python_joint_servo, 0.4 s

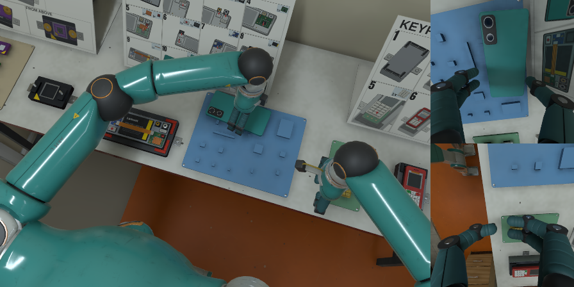R joints 138 108 -106 129 105 -85 46, 377 -344 941, 1 1 -100, 100 -1 1, 15, tips 0 -17 130, 12 15 131, -12 15 131. L joints 120 13 -71 55 -90 95 54, 530 -128 900, 0 1 -100, 97 -23 -1, 81, tips 0 50 146, 12 -48 147, -12 -48 147. Torso joints 393. Base. Camera 134 -175 1794, 31 10 -94, 29 -96 -1
right.servo_j([2.413, 1.893, -1.846, 2.252, 1.840, -1.477, 0.803])
right.gripper.move(0.015)
right.move_thumb(0.000, -0.017, 0.130)
right.move_index(0.012, 0.015, 0.131)
right.move_middle(-0.012, 0.015, 0.131)
left.servo_j([2.095, 0.219, -1.233, 0.956, -1.576, 1.656, 0.949])
left.gripper.move(0.081)
left.move_thumb(0.000, 0.050, 0.146)
left.move_index(0.012, -0.048, 0.147)
left.move_middle(-0.012, -0.048, 0.147)
torso.move(0.393)
base.move(0.000, 0.000, 0.000)

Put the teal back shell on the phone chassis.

right.servo_j([2.409, 1.894, -1.845, 2.242, 1.843, -1.485, 0.793])
right.move_index(0.012, 0.016, 0.131)
left.servo_j([2.093, 0.179, -1.243, 0.898, -1.588, 1.636, 1.035])
